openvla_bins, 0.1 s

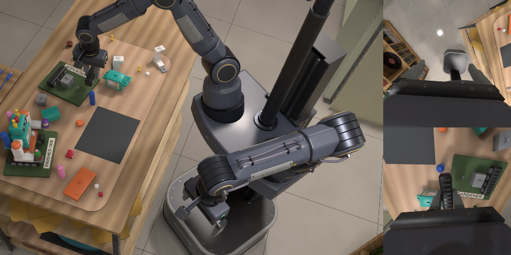R -363 -197 1595, -12 54 84, -97 -24 1, 25. L 24 222 1117, -13 54 83, -60 -71 36, 110. Base. Camera 2237, 13 -54 -83

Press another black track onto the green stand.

115 133 135 126 133 136 0 128 128 128 128 128 128 255 128 128 128
